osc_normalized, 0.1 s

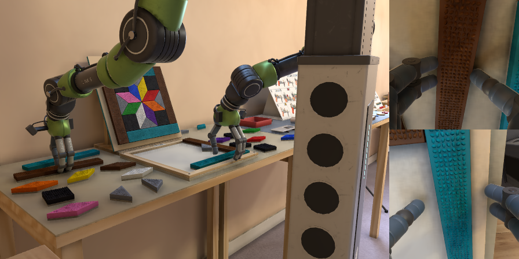R 224 -169 26, 0 2 -100, -98 21 1, 70, tips 0 -42 145, 12 41 147, -12 47 146. L 592 159 13, 0 0 -100, 95 -31 0, 35, tips 0 26 145, 12 -25 147, -12 -25 146. Base. Camera -226 751 303, 51 -84 -20, -85 -52 0

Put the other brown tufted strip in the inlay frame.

[0.000, 0.000, 0.000, 0.000, 0.000, 0.000, -0.11, 0.000, 0.000, 0.000, 0.000, 0.000, 0.000, 0.000, -0.011, 0.001, 0.000, 0.000, 0.000, 0.000, 0.000, 0.000, 0.69, 0.000, 0.000, 0.000, 0.000, 0.000, 0.000, 0.000, 0.000, 0.000, 0.000, 0.000, 0.000]
